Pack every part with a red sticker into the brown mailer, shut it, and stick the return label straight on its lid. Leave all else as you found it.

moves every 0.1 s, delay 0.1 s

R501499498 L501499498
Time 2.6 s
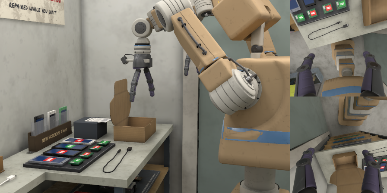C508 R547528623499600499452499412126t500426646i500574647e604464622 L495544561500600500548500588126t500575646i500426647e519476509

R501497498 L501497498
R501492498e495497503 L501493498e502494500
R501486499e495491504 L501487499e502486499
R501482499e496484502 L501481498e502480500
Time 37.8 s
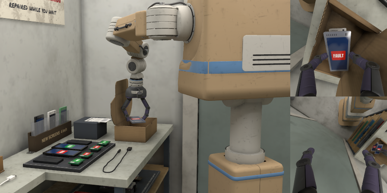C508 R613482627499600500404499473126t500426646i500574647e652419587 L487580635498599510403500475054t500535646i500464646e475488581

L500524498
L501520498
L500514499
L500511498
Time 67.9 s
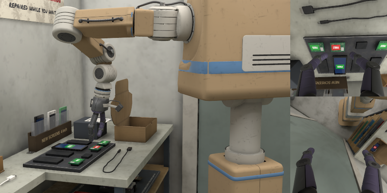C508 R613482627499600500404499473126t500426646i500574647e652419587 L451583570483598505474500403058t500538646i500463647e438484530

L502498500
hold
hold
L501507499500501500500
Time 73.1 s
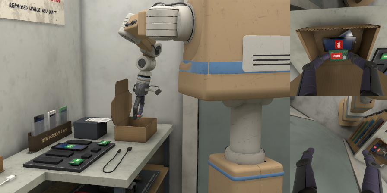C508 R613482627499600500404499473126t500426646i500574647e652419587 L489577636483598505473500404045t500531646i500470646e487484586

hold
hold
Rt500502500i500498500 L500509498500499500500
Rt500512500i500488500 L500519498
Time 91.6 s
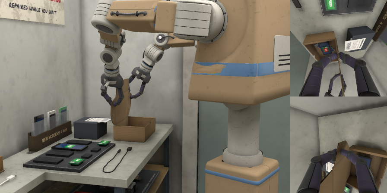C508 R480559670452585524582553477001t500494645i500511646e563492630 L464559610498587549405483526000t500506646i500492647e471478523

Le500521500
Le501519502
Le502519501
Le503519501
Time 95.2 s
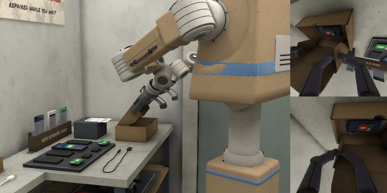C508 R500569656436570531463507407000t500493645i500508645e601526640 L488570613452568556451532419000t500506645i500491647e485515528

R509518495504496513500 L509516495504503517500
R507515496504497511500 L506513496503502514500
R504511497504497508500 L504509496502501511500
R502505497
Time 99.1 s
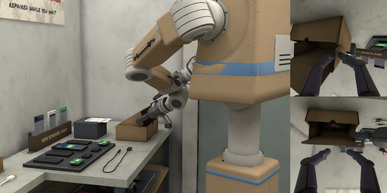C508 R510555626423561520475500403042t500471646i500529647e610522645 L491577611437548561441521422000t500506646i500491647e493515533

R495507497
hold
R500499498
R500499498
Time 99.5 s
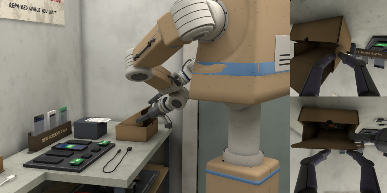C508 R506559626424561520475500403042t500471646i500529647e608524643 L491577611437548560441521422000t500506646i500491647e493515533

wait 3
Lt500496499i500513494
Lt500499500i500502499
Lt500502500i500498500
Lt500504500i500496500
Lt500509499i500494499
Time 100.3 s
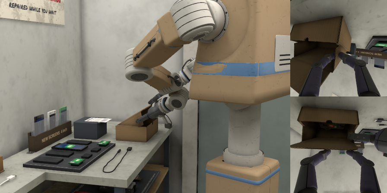C508 R506559626424561520475500403042t500471646i500529647e608524643 L491578611437548561441521422002t500507646i500489647e493515533

Lt500509499
Lt500505500i500497500
hold
L503496495i500501500
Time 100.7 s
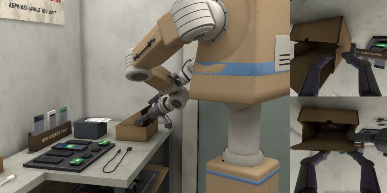C508 R506559626424561520475500403042t500471646i500529647e608524643 L491578612437548561441521422015t500516646i500484647e493515533

L509492489
L513488481
L510487473
L499488470501501499500
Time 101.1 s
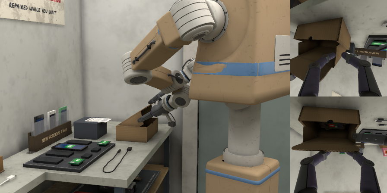C508 R506559626424561520475500403042t500471646i500529647e608524643 L495574606437549561441521422015t500516646i500484647e491518530

L482491475502504496500
L469495488502507492500
L462499509502509488500
R502502498 L457500524502510485500e476432505
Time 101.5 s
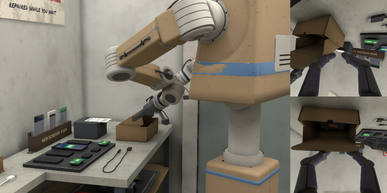C508 R506559625424561520475500403042t500471646i500529647e608524643 L487572599446552566437528427014t500516646i500485647e478514522

R506510496 L456500531502511484500e482452497
R510519492501500500500 L460500533503511485500e487482490
R512525489502501500500 L470505535503510489500e498508496
R511527489502501500500 L481512535502507493500e510524505
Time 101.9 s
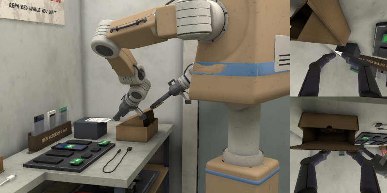C508 R509565624424561520475501403041t500471646i500529646e611526642 L470573613468558575435544438014t500516646i500485647e470495521

R509528490502501499500 L492517533
R507525491502501500500 L498518527
R505520492501503500500 L500515517
R504516493500506500500i500502501 L499513509
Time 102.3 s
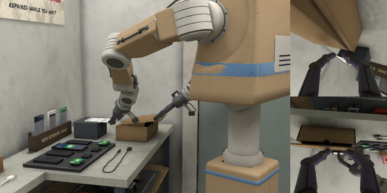C508 R512576620425562523473503404041t500471646i500528646e615532638 L467581626474559577434547441014t500516646i500485647e477505526

R503514494498510501500 L498513504
R503512495496513501500 L498510502
R503510497493514501500i500502500 L499504500
R502510497490514502500i500503500
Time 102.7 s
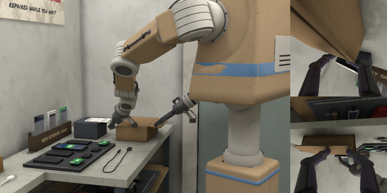C508 R513582619428563531459498409041t500471646i500528647e613537633 L466586629474559577434547441014t500516646i500485647e483511528

R502510497488514503500
R501508496487513503500
R501508497487512503500t500499500
R500508498487509505500
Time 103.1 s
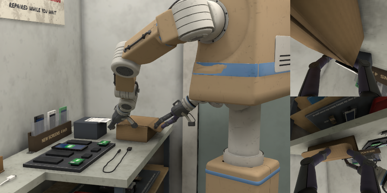C508 R514585618432565534444484419042t500471646i500530646e612541628 L466586629474559577434547441014t500516646i500485647e484511529

R498508499488503507500i500501501
R497507500490497508500
R498506500492496507500t500502500i500499500
R498504500494497504500t500506499i500493498
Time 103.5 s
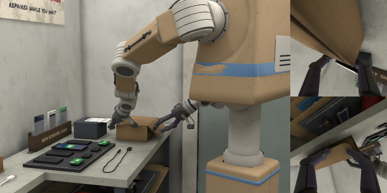C508 R514589618426563525443464426043t500470646i500530647e618543626 L466586629474559577434547441014t500516646i500485647e484511529

R498502499497498502500t500500501i500499500
Rt500498501
Rt500497501i500502501
Ri500502501
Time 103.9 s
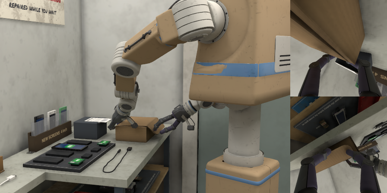C508 R513590618424562521446459426040t500471646i500528646e620543626 L466586629474559577434547441014t500516646i500485647e484511529

Rt500498500
Ri500503501 Li500499500
hold
Rt500501500i500503502
Ri500503502
hold
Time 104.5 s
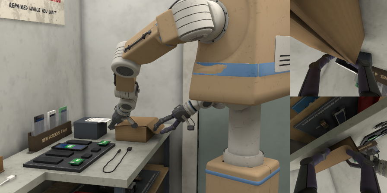C508 R513590618424562521446459426042t500469646i500528646e621543626 L466586629474559577434547441014t500516646i500485647e484511529

R499499499i500503501
hold
R497497498
R495494496
R493490498500498501500
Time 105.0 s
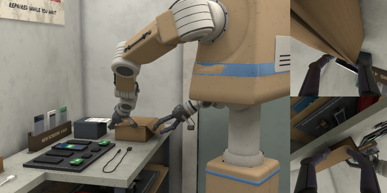C508 R513589618424562521446459426043t500470646i500530647e620543626 L465586629474559577434547441014t500516646i500485647e484511529

R491487501499495504500
R489484503499494505500i500501500
R489481503499494504500
R488479503500495503500t500502499 Li500497500
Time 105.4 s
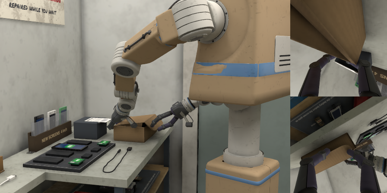C508 R510585618421559515453456424045t500469646i500530647e620541628 L465586629473558577435547441012t500516646i500487646e484511529

R487480504501496503500t500503499
R486482504500495503500i500499500 Li500496501
R485485505500493503500t500503500 Li500496501
R486491505500492504500i500498500 Li500496501
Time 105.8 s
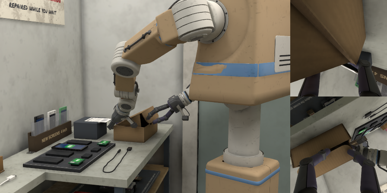C508 R505578619417556509460454421045t500470646i500531647e618538632 L465586629473558577435547441013t500516646i500486646e484511529

R488496504500493504500t500503500 Li500496501
R492497502501498500500i500497500 Li500496501
R496497500502505496500 Li500496501
R497496499505508494500i500496500 Li500496501
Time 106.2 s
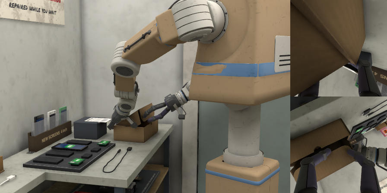C508 R501577621415553503467453418043t500471646i500531647e616537634 L465586629473559577435547441014t500516646i500486646e483511529

R498495499508508493500t500499500
R498494500512504492500t500498500i500496500
R498494501515500492500
R498494502516497492500 Li500497501
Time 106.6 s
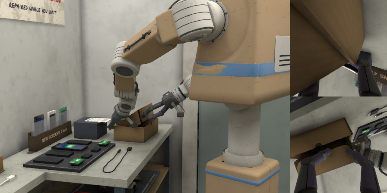C508 R501576620422560518456468416042t500471646i500529647e611538632 L465586629473559577435547441015t500516646i500484647e484511529

R498494502516496493500
R498495501511492496500
R499497501505488500500
R499498503502488501500 Li500499500
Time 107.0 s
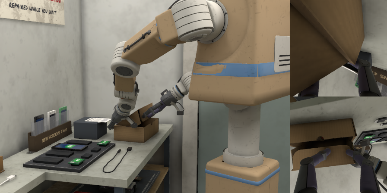C508 R501574621425562523461487409040t500471646i500527646e606535633 L465586629474559577435548441016t500516646i500483647e484511529

R499498502501491501500i500501500
R499497500500495501500i500502500
Rt500499501
R499498499500499500500 Li500499500
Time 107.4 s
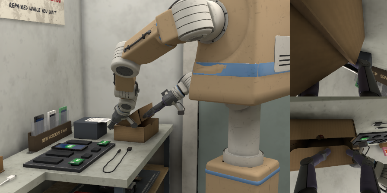C508 R500574621422561514473488404040t500471646i500528647e609533636 L465586629473559577435547441015t500516646i500484647e483511529

hold
R499498500
Rt500496500i500504500 Li500500501
R499497499497499502500t500489500i500509500
R499496499494499503500t500487500
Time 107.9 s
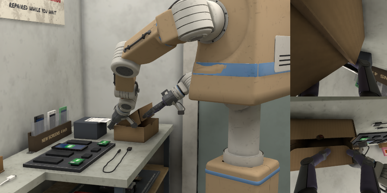C508 R500574621422561513474488404042t500470646i500529647e608533636 L465586629473559577435547441015t500516646i500484647e484511529

R500495499490499505500t500488500i500506500
R500495498487498507500t500492500 Li500500499
R499494498485498508500
R499493498484500508500t500498500e509498501 Li500500499
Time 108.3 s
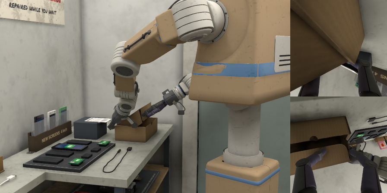C508 R500573620418557504477474406063t500458646i500537647e612533637 L465586629474559577435548441015t500516646i500485647e483511529

R498493498483503508500t500500501
R498493499484507507500t500503500
R498494499485509506500t500504500
R498493499486510506500t500505500
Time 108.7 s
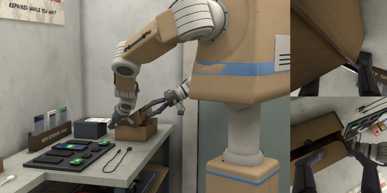C508 R500571620413549496477453415066t500455646i500537647e616534636 L465586629474559577435547441014t500516646i500485646e484511529

R497494500486511505500t500505500
R497495501487512504500t500506500
R495496501490513500500t500505500
R494497500494514494500t500505500
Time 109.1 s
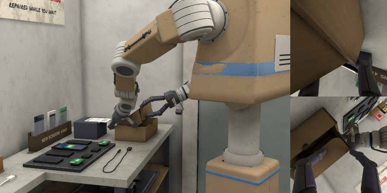C508 R499569621409542501469435431062t500459646i500537647e618538631 L465586629474559577435548441014t500516646i500485646e484511529

R493499499499512490500 Li500500501
R494501497505508489500
R497504495510503488500
R499506495512499488500t500501500
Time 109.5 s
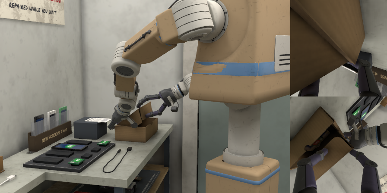C508 R497569622415550515451435442058t500463646i500538647e611541628 L465586629474559577434548441014t500516646i500485647e484511529

R500508495512497490500 L501499498
R502508495511497492500t500501500
R503508495508499494500t500501500
R504508496505501495500
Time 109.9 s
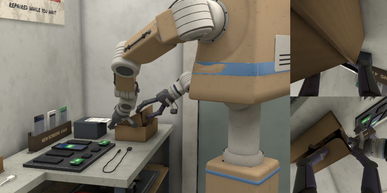C508 R497573620424560524443454432060t500462646i500539647e605540628 L465586629474559577434548441014t500516646i500485647e484511529

R503506497503501497500t500501500i500498500
Rt500501500i500497500 Li500499499
Rt500503500i500496500
Rt500506499i500491499
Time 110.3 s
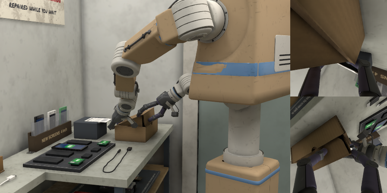C508 R498576619427562527440460431063t500461646i500541647e604540627 L465586629474559577434548441014t500516646i500485647e484511529

Rt500507499i500490499
R500498499498500501500
R501497499495500503500t500505499i500492499
R501496500492500505500t500502500i500495500 Li500501500
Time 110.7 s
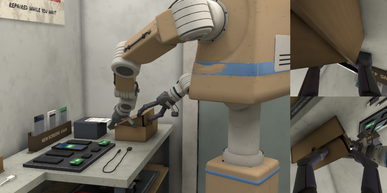C508 R498576619427563527440460431059t500463646i500539646e604540627 L465586629474559577434547441015t500516646i500484646e484511529

R501496500490500506500t500501500i500498500
R502496503492500506500t500503500i500498500
R503498508496500503500t500497500i500503500 Li500501501
R503499509500499501500
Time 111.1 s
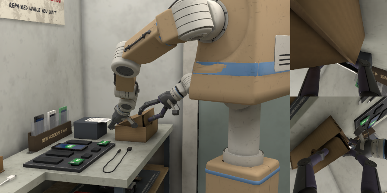C508 R499575620422560520443447437053t500465646i500535646e609541627 L465586629474559577434547441014t500516646i500485646e484511529

R502500508503499499500t500494501
R502500504506498497500t500496501
R501501499509496495500
R500502497509496495500
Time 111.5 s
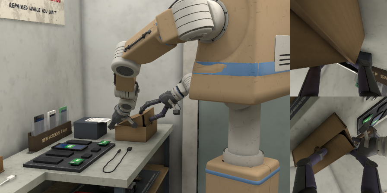C508 R500575623423560521443450435061t500460646i500538646e610540628 L466586629474559577434548441014t500516646i500485647e484511529

R500501496507497496500 Li500500499
R500501497505498497500t500501500
R500500498502499499500t500502500
Rt500503500
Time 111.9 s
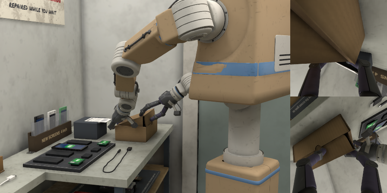C508 R500576622426563524443460428064t500458646i500538646e608540629 L465586629474559577434548441014t500516646i500485646e484511529

Rt500504500
hold
R501501500500500500500t500505500i500499501
R504504501499501499500t500505499
R506508502t500505499
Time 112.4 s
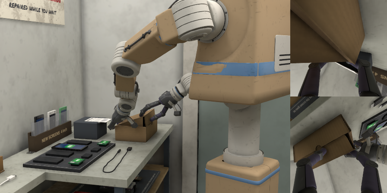C508 R501576623426563524443460428063t500459647i500539646e608540629 L465586629474559577434547441014t500516646i500485646e484511529

R507512501t500501499
R506513499500500500500t500499500i500497500
R504514498t500498501i500496500
R502513499e499501500
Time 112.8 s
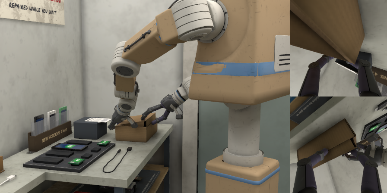C508 R503581623427564524442460429061t500463645i500540647e610540629 L466586629474559577434548441014t500516646i500485646e484511529

R501512499t500499500i500495499e498500500 Li500501501
R500507499i500495499
hold
R502494499i500495499 L501491496
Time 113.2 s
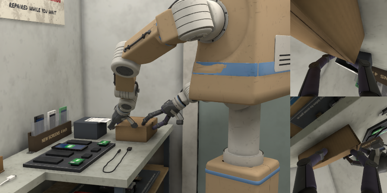C508 R503586623427564524442460429062t500462646i500540647e610540628 L465586629474559577434547441015t500516646i500485647e484511529

R504486498 L500481493
R504477498i500499500 L499471488i500500499
R503472497i500502500 L499466482
R502473497 L499467481e477472485
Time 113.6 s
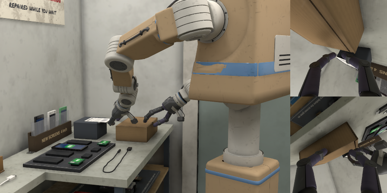C508 R504581623427564524442460429057t500461646i500535646e611540630 L465579626474559577434547441014t500516646i500486647e477505526

R501483498 L499479487
hold
hold
R501494499t500505500i500496500 L501493499t500505500i500495500
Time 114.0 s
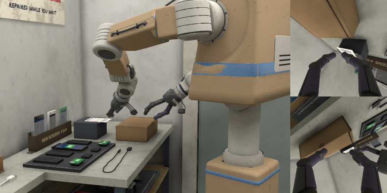C508 R505574623427564524442460429059t500461646i500537646e611539630 L465571621474559577434547441014t500516646i500485646e471498521

R501488498t500512500i500488500 L501488498t500517500i500483500
R501487498t500512500 L500487498t500527500i500472500
R500489499t500510500i500489500 L501488498t500526500i500473500
R500493499t500506499i500492499 L501492499
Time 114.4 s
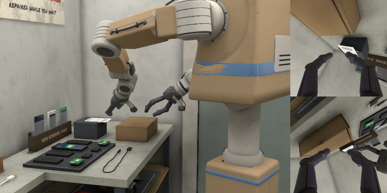C508 R505571623427564524442460429041t500471646i500529646e611539630 L465568621474559577434547441043t500531646i500471647e470495521

Rt500503500i500497500
Rt500506498i500492498
Rt500513496i500483494
Rt500502500i500497500 Li500499500
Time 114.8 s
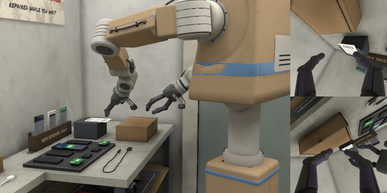C508 R505569623427564524442460429028t500478645i500522646e610539630 L465566621474559577434547441077t500547646i500454647e470494520

Rt500495502i500506502
Ri500510504
hold
hold
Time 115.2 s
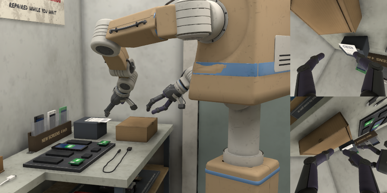C508 R505569623427564524442460429025t500478646i500520646e610539630 L465566621474559577434547441078t500548646i500453647e470494520

B501499501
Ri500501500 B505494511
L500499500 B512486528
R500500501 B519478544
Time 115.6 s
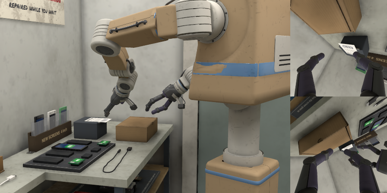C508 R504569623426564523443460428028t500477646i500522647e609539632 L464566621473558576435547441078t500548646i500453647e470494520

B523474552
B522475551
B517480539
B508490520
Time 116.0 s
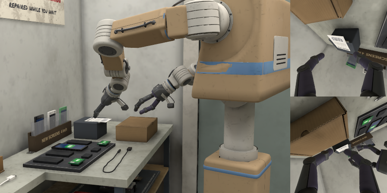C508 R490570626424564512453460421029t500477646i500523647e593539648 L451567619463559572444547432078t500548646i500453647e471495519

hold
hold
hold
hold
